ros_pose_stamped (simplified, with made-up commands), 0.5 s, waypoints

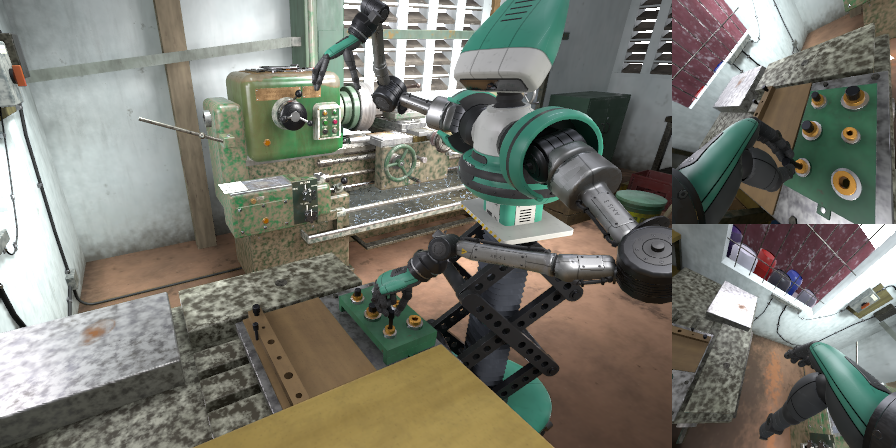R 456 -202 586, 0 0 -100, 100 0 0, 96, tips 15 -12 123, 21 106 124, 4 106 125, -13 107 122, -28 104 102. L 375 233 118, 0 0 -100, -91 42 0, 7, tips 15 -34 124, 23 -55 125, 7 -58 126, -10 -43 56, -22 -42 51. Base. Camera 581 959 683, -9 -90 -42, -99 10 -1
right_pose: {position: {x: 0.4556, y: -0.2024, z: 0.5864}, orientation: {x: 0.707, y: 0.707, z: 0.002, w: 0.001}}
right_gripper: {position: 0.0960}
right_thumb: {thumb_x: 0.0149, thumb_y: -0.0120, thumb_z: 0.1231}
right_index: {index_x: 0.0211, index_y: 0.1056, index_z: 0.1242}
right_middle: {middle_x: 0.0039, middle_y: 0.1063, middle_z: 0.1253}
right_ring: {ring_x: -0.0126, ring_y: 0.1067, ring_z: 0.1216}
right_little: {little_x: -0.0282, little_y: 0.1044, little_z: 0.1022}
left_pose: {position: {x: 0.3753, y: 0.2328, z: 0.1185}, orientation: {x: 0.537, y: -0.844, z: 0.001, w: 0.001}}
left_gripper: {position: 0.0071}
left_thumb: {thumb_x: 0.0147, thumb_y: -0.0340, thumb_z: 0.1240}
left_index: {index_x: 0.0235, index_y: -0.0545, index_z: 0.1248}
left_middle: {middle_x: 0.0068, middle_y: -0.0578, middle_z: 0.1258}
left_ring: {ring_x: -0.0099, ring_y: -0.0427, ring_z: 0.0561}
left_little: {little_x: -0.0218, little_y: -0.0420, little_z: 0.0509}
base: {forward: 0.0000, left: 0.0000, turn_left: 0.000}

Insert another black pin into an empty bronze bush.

right_pose: {position: {x: 0.4556, y: -0.2024, z: 0.5863}, orientation: {x: 0.707, y: 0.708, z: 0.002, w: 0.000}}
left_pose: {position: {x: 0.3757, y: 0.2321, z: 0.0956}, orientation: {x: 0.536, y: -0.844, z: 0.001, w: 0.001}}
left_gripper: {position: 0.0000}
left_thumb: {thumb_x: 0.0137, thumb_y: -0.0510, thumb_z: 0.1180}
left_index: {index_x: 0.0224, index_y: -0.0513, index_z: 0.1237}
left_middle: {middle_x: 0.0057, middle_y: -0.0456, middle_z: 0.1195}
left_ring: {ring_x: -0.0101, ring_y: -0.0422, ring_z: 0.0559}
left_little: {little_x: -0.0214, little_y: -0.0419, little_z: 0.0510}
base: {forward: 0.0001, left: 0.0000, turn_left: 0.000}
